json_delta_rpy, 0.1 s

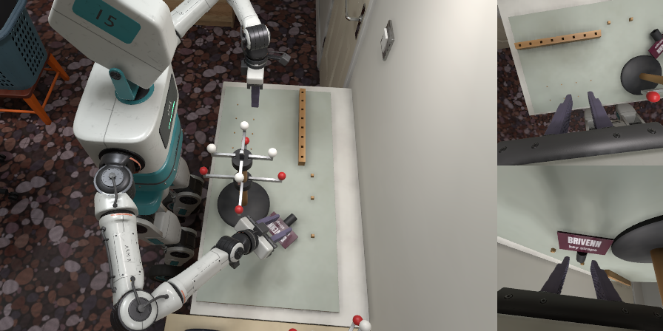R 487 -196 69, 58 54 -61, -68 73 0, 48. L 380 174 248, 0 0 -100, -1 -100 0, 36. Base. Camera 414 -648 1235, -4 50 -87, 100 6 0

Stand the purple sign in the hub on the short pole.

{"right": {"position": {"x": 1.2, "y": 1.7, "z": -1.6}}}
